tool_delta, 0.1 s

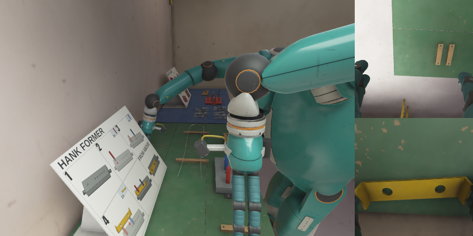R -175 479 938, -26 97 -1, 2 0 -100, 126, tips 0 -83 141, 12 82 141, -12 81 142. L 108 291 336, 1 100 -1, 14 0 99, 126, tips 0 75 145, 12 -74 147, -12 -74 147. Base. Camera 494, -1 33 94, 100 3 0

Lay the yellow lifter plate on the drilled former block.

R500500497500500500500t500514506i500489505m500490504 L500500500 B500500500
